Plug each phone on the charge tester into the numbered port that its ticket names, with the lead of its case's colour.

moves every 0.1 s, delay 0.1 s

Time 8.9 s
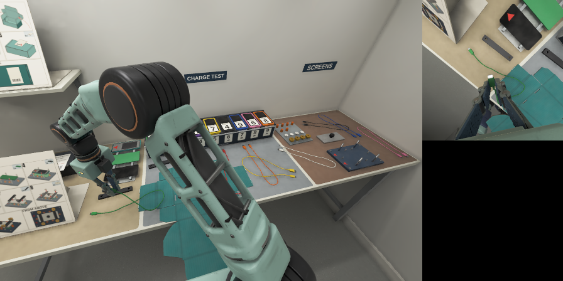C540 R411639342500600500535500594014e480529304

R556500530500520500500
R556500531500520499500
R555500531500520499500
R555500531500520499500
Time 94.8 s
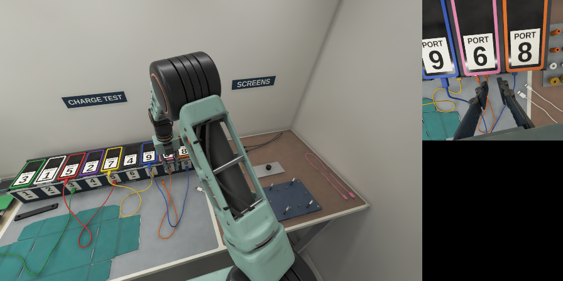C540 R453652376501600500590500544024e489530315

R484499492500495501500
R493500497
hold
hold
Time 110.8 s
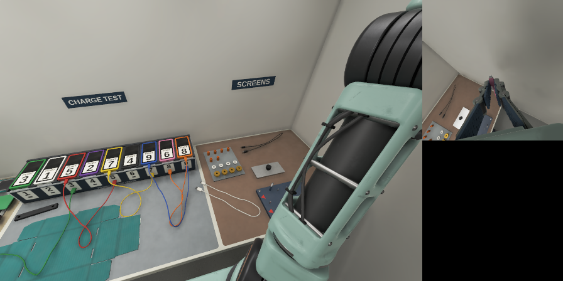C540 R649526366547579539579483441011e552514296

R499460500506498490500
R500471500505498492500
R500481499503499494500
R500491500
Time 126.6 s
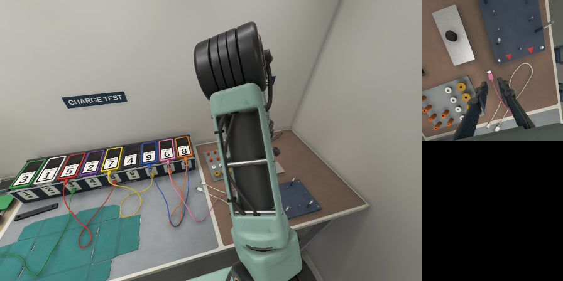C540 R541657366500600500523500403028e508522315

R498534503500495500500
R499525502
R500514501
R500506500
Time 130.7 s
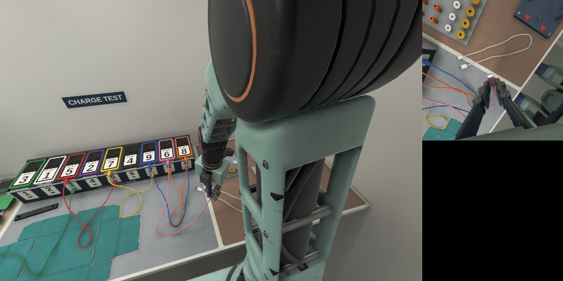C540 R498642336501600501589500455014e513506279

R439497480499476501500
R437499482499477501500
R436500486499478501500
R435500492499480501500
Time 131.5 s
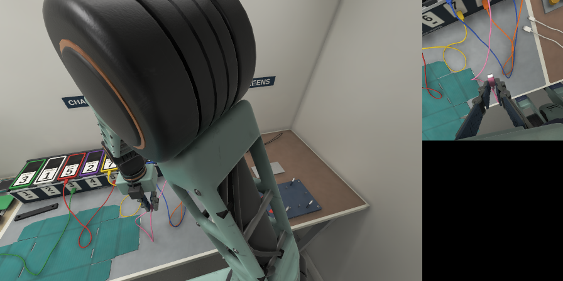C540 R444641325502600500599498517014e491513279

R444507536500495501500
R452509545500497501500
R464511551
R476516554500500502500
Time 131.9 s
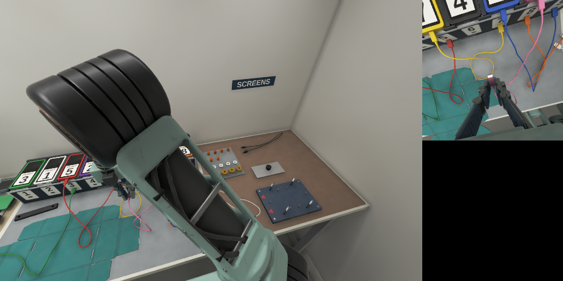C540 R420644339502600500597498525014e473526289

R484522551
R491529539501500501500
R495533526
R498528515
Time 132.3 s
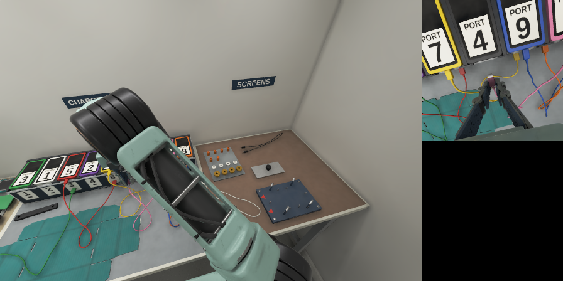C540 R411653359501600499597499526014e464542303

R500518509
R500509504
R500503501
hold
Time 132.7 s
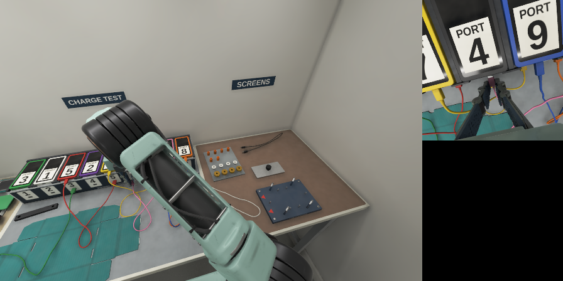C540 R410661363501600500597499526014e462548307

hold
R499499504
R498498508
R498498509
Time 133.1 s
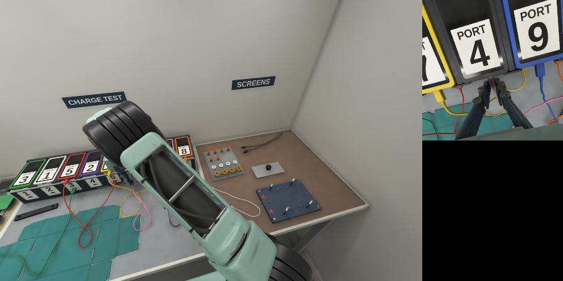C540 R410661365501600501597499526014e462548308

R498499508
R498500508500500501500
R498500510
R497500513
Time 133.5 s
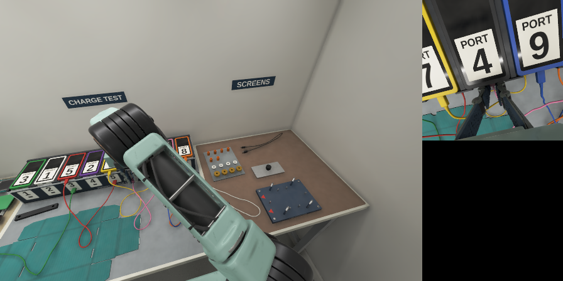C540 R409661367500600499597500526014e462551310

R496500515
hold
R497500513
hold
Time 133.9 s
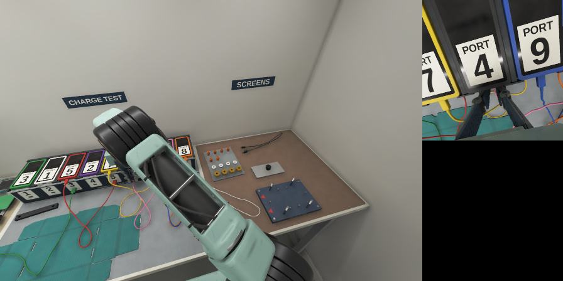C540 R409661369501600498597500526014e461553312

hold
R499500505
R501500500502500501510
R501499500502500501509
R501499500
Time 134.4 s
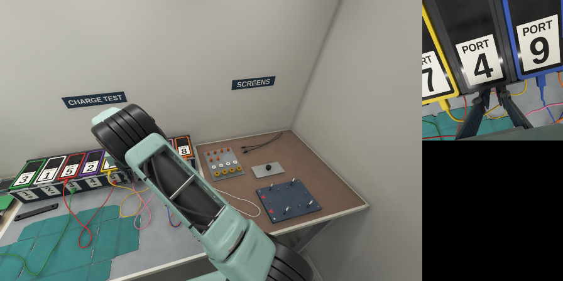C540 R409661368500600499597500526016e462552311

hold
R500499499
R500492499
R501482499
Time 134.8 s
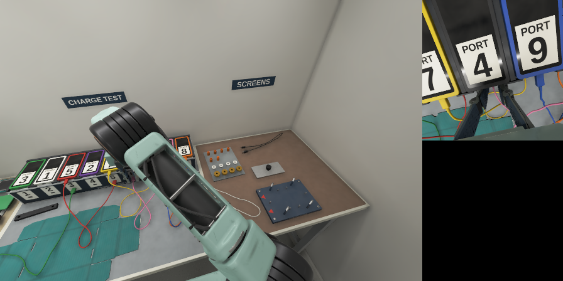C540 R409660368500600500597500526024e462551310

R503465498e505484490
R505452497e509478488
R508447497500499499500
R514454500500497499500
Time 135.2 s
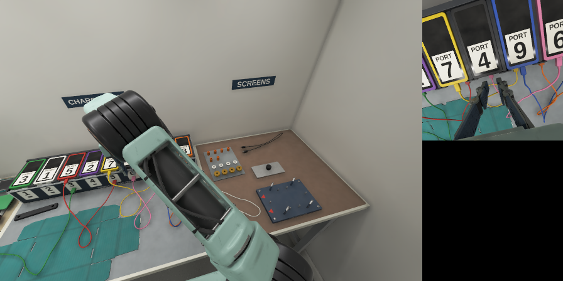C540 R411646367499600501597500526024e465543306

R527470508499492500500
R543486515499488500500
R556496520500485500500
R560499521500482500500
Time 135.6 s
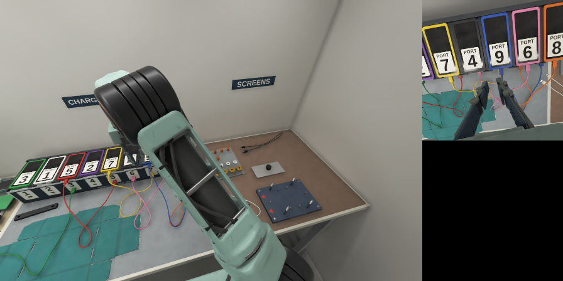C540 R425632372500600500592500539024e474533305

R564500523500481499500
R564501523500481499500
R563500523500481500500
R563499523500481500500
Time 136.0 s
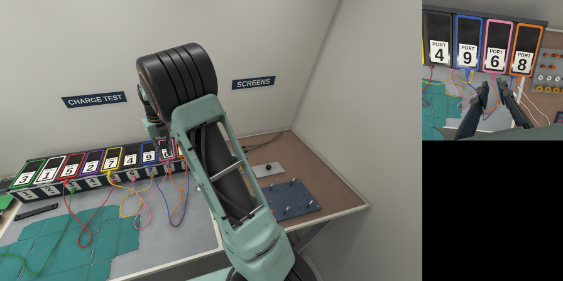C540 R453632382500600500577500563024e488526309

R563500523500481499500
R561501523500481499500e523499512
R561502524500481499500e522502514
R560503525500480499500
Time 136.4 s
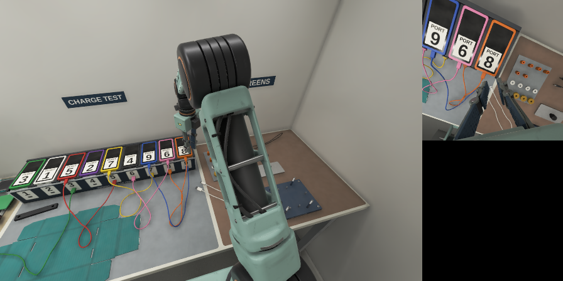C540 R480632392500600500556500583024e501524315

R558504526500480500500
R557505527500480500500
R556506527500479500500
R554506528501479500500
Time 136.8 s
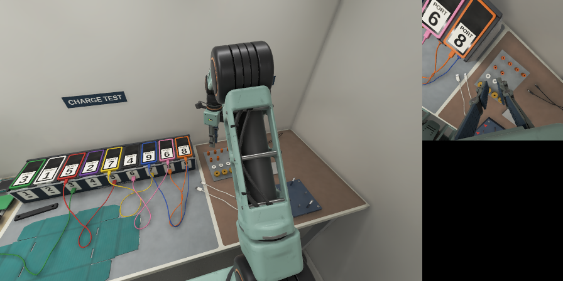C540 R506634403500600499529501596024e512528323

R554506528501479499500
R555507528501479499500
R553507528501479500500
R553508528501480500500
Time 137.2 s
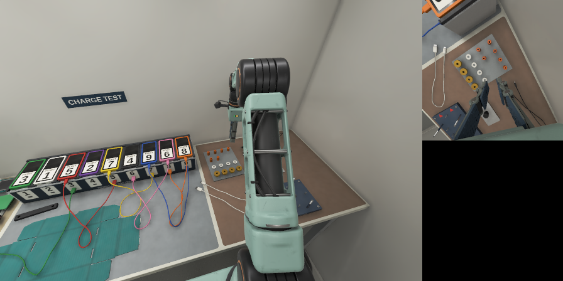C540 R530637416500600500498500600024e524535332

R551513526501481500500
R547521523501484500500
R538530518501489499500
R528535514501493499500
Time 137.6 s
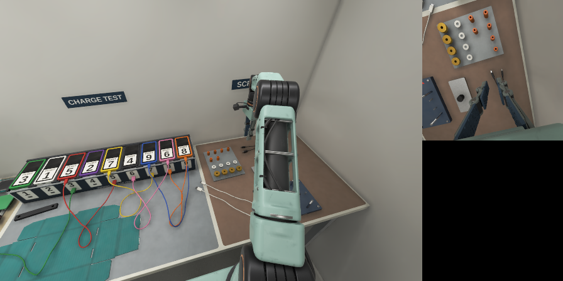C540 R551644426500600500472500596024e537550342

R517530509501496500500
R511521505
R505510502
hold
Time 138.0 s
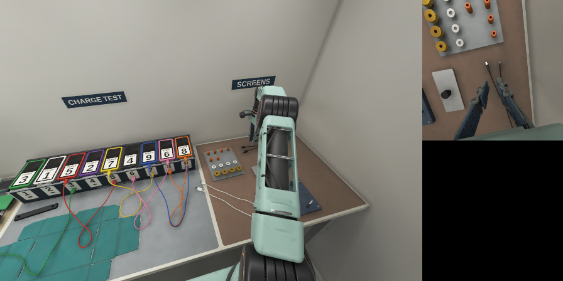C540 R558656430500600500467500594024e543561347

hold
hold
hold
R501508499500499500500
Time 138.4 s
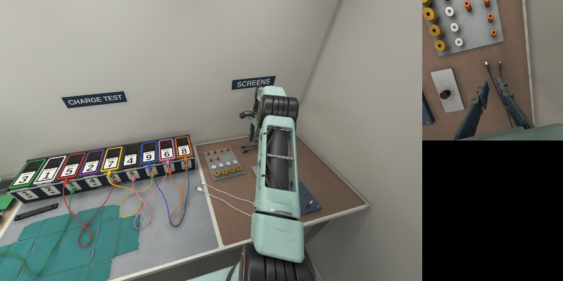C540 R558656430500600500467500594024e543561347

R502517498499498500500
R503526497499498500500
R504529497500498500500
R503526497
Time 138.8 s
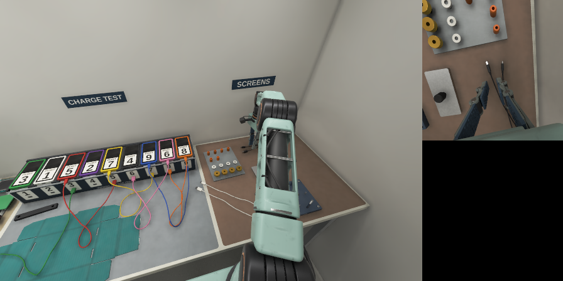C540 R559664429500600499464501593024e543564347

R501518499
R499509501
R500503499e496499500
R502500493
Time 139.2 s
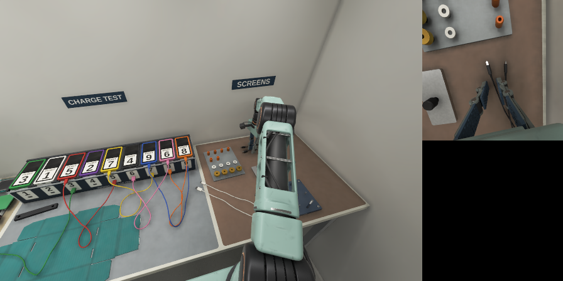C540 R560671429500600500464500593024e544568349

R505500487
R508499481
R508499478
R508499477
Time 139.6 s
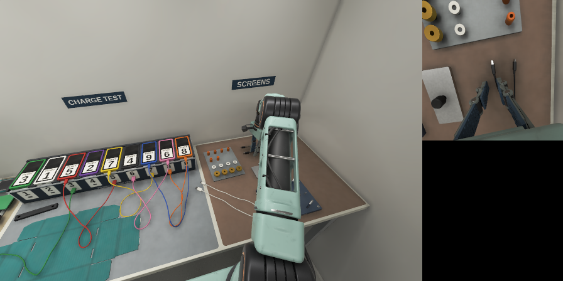C540 R562671422500600500464500593024e544562346

R508500478
R508500480
R506498484
R503491492
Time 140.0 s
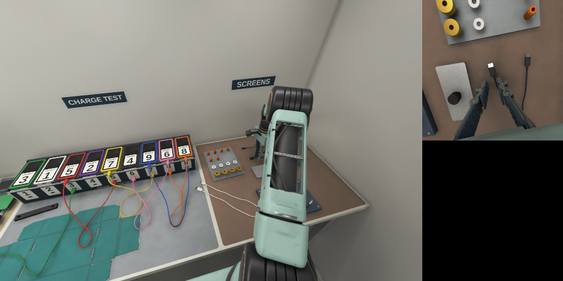C540 R566671413500600500464500593024e547554342

R500482500
R497472506
R492467512500501499500
R483477522500504500500
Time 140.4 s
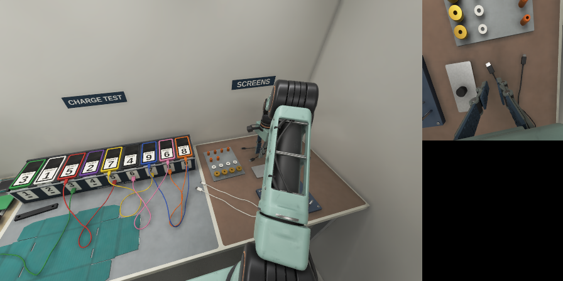C540 R565661414500600500464500593024e546549339

R474489531500505500500
R470497537499506500500
R470499536500506500500
R476500528500505500500
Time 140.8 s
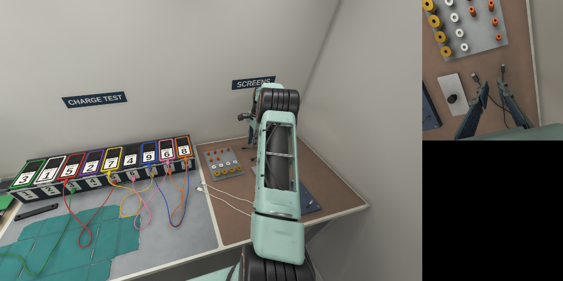C540 R554656427500600500471500596024e541555344

R484500519500503500500
R493500510
hold
R500499500
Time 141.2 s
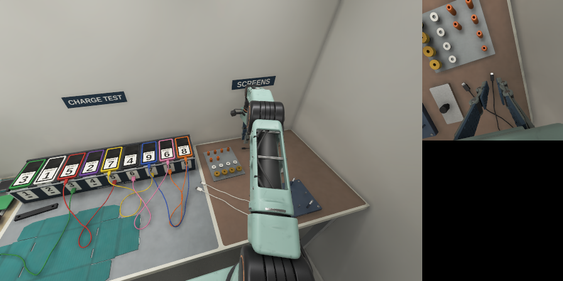C540 R548656434500600499475501597024e537567349

hold
hold
hold
R502507500501504500500
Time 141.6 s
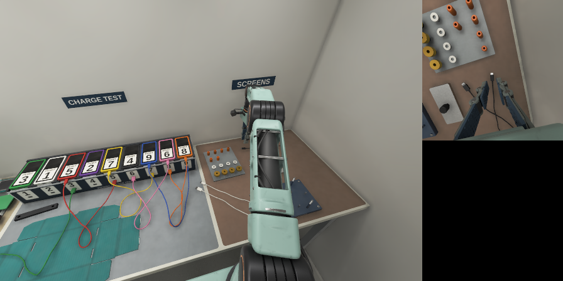C540 R548656434500600500475500597024e537566349

R504515499501507500500
R505526498500510500500
R505532498500512500500
R503530499500508500500
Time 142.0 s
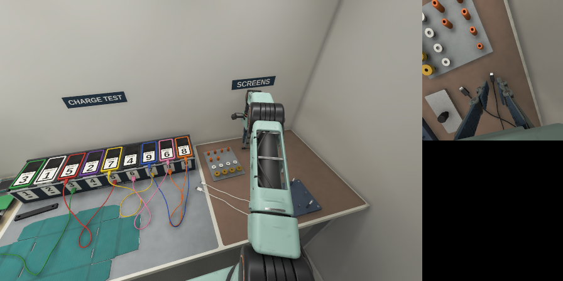C540 R550664434500600500487500599024e537568350

R501521500500503500500
R500510500
R500503500
R500503500500500500490
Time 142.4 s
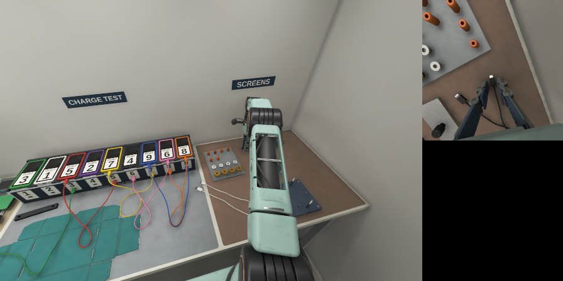C540 R550671434500600500492500600024e538573351

R500503500500500500490
R500503500500500500490
R500503501500500500483
hold
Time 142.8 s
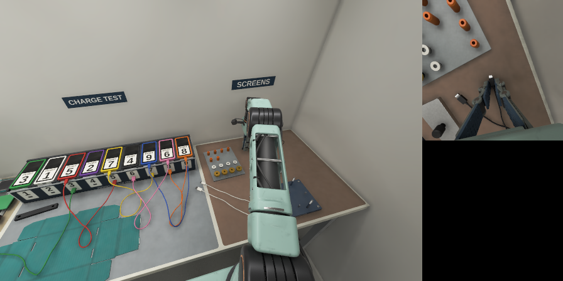C540 R550671433500600500492500600012e538573351

hold
hold
hold
hold
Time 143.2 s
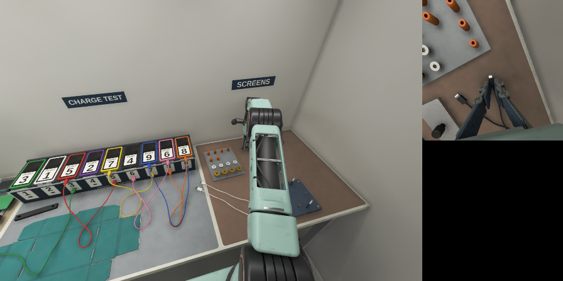C540 R550671433500600500492500600011e538573351

hold
R501495500
R502486500
R504470500500501500500
R506457499500503500500
R512447498500508500500
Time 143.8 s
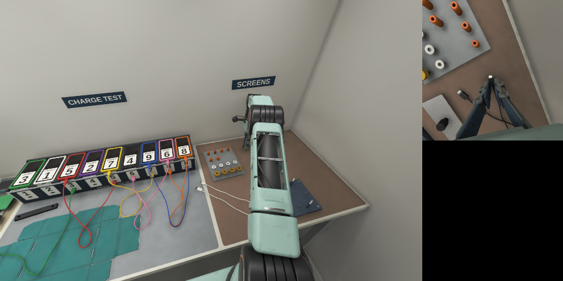C540 R551665433500600500493500600011e538569350

R518440497500513500500
R522438497503517500500
R524436496506520500500
R524437495507521500500
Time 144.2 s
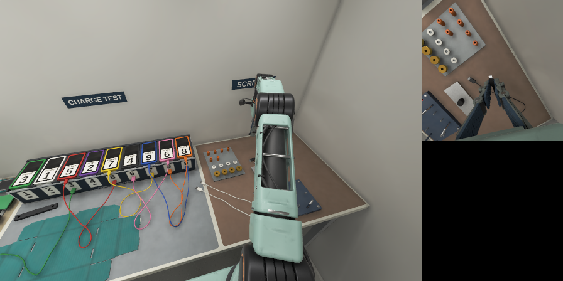C540 R558640432501600503511497599011e540557345

R525437496506521500500
R523437497507522500500e499476484
R520437496508523500500
R514436494509524501500
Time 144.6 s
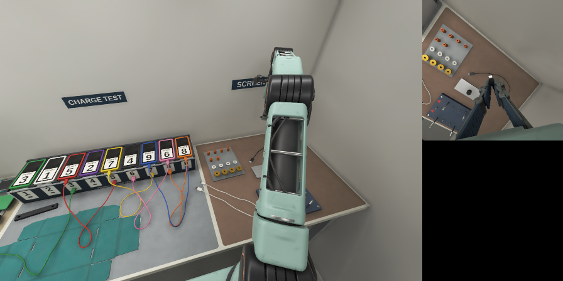C540 R567615431502599512538488592011e542544337

R510436494510525502500
R505437493511526503500
R500437492511527505500
R497438491511527506500
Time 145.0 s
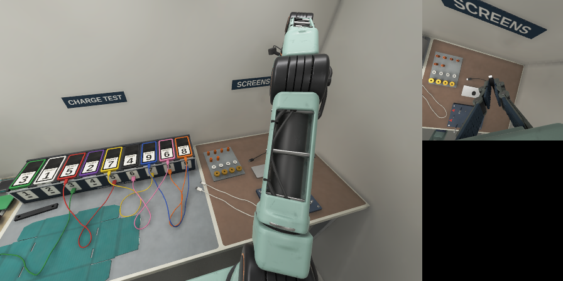C540 R573584428507596526573477565011e540532327

R495439492512527507500
R494439492513526508500
R494440491514525508500
R496442492515520507500
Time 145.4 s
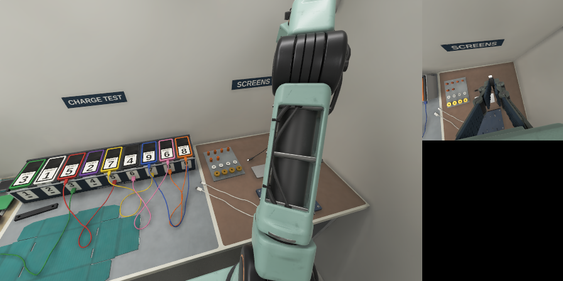C540 R571556424511591540594477526011e536523318

R496445494515514505500
R497450495513509502500
R498454496512505500500
R498456497512503499500
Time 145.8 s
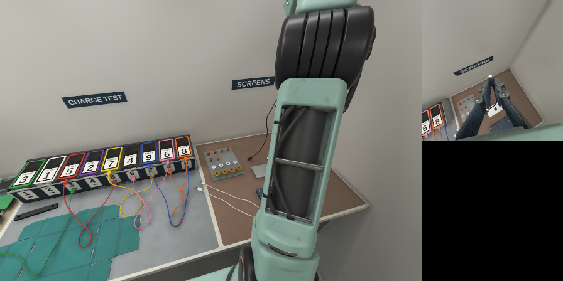C540 R570532421515582556598483499011e533516308

R499456497513503499500
R499458497513503499500
R499462497512502499500
R499471498509501499500
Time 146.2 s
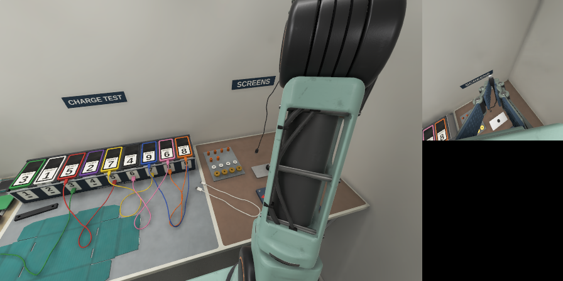C540 R569513419519570569598482491011e532512301

R499482499506501499500
R500492500
R500498500501500500500
hold
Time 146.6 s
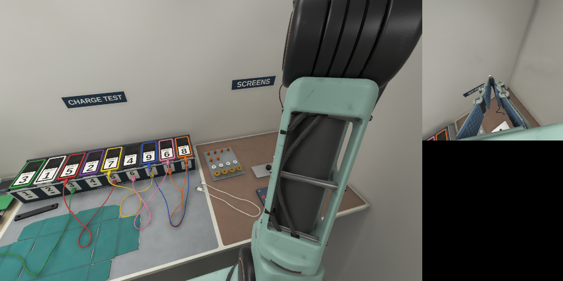C540 R569504418521562575598482487011e531511297

hold
hold
hold
hold
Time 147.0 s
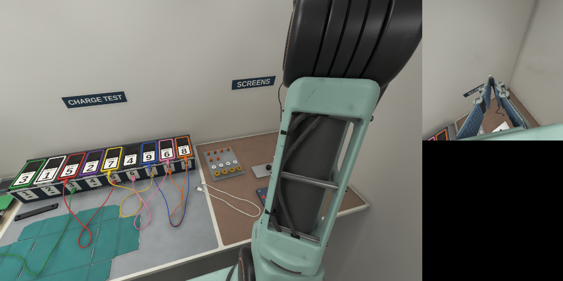C540 R569505418521562575598483488011e531511297

R498494499501500499500
R495488497502499499500
R490486492502499500500
R485487489501499501500
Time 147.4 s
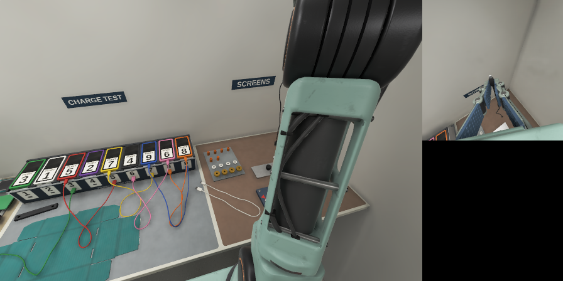C540 R568502418521561576598482488011e531510296

R479487486500498502500
R475487482499497502500
R471492478497497503500
R466497475494497504500
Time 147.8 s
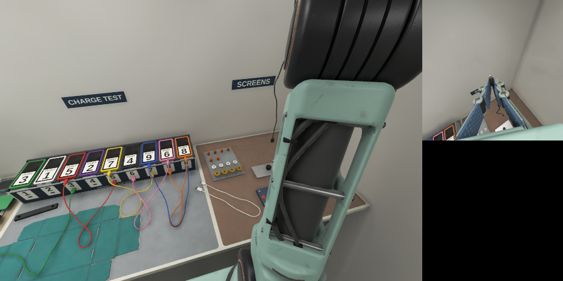C540 R559496412517561577598484490011e529509291

R460499472493496505500
R456499469493496505500
R451500464492495506500
R445500460491494507500
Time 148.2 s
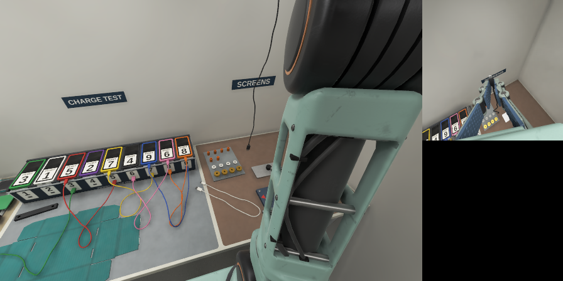C540 R545495401511567573599489495011e527507284

R441500458491494507500
R438499455490494508500
R435499453490493508500
R434500453491493508500
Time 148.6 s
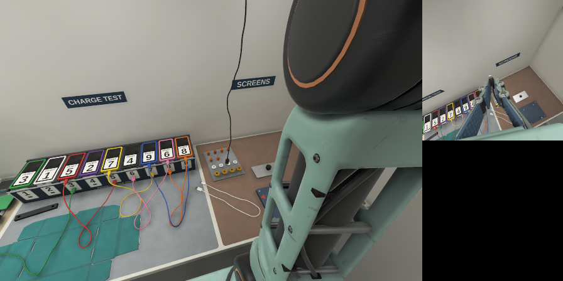C540 R518495381497577564600500505011e525505277

R433500452492493509500
R433501452492493509500
R433502452492492509500
R434504453492492509500
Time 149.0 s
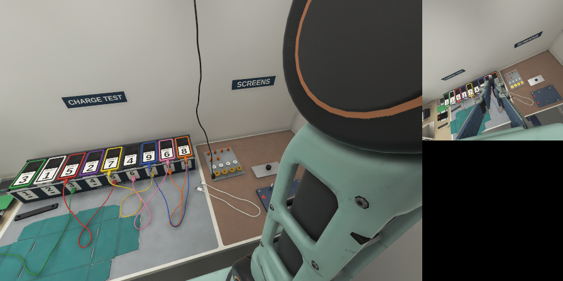C540 R489495360482582554598513514011e524505271

R433504453491493509500
R433504453491493509500
R433505454492493508500
R435505455492493508500
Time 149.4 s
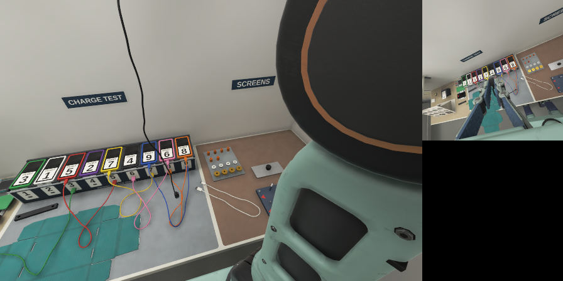C540 R461496340467585541594527521011e522505269

R438507457492493507500
R443510460493494505500
R448512464493495504500
R453512467494495503500
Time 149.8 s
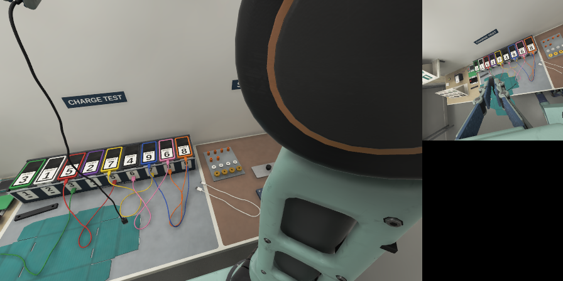C540 R435499321457585529589537526011e516505271

R458512472495496503500
R463511476496497503500
R469513478496497502500
R473514482497497500500
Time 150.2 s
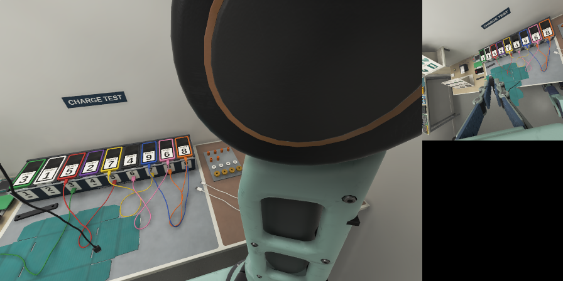C540 R417505308452586520587542528011e510506273

R479515486497498499500
R484515489497499498500
R490514493498499497500
R493514496499499497500
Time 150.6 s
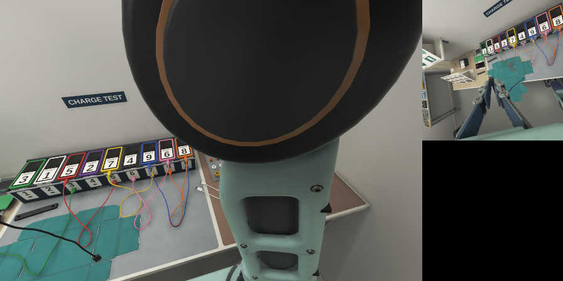C540 R407511301453587515586542528011e505508275

R497509499499500498500
R500502500
hold
hold
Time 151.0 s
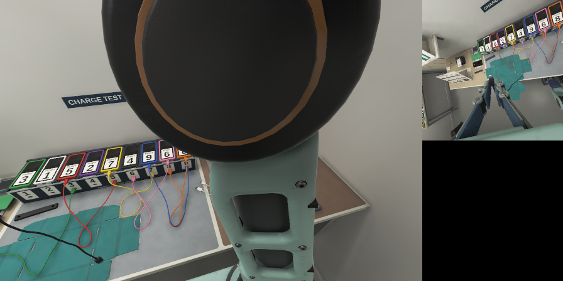C540 R406515300456589514588539528011e503508275

R500501500500500499500
R500506500499500497500
R501514499498500495500
R502529500497500491500
